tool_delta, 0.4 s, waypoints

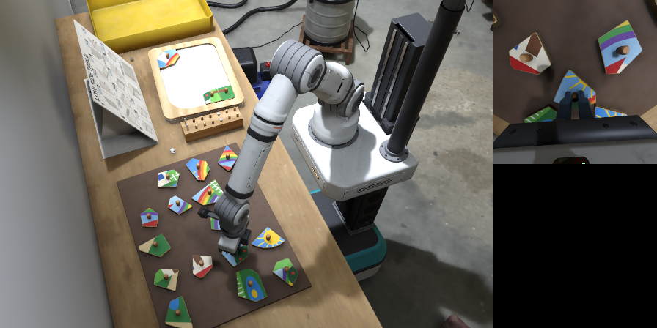R -43 1179 576, 1 100 0, 34 0 94, 11. Base. Camera 2078, -1 80 60, 100 1 0

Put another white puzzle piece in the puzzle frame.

R503505453500500495489 B500500500
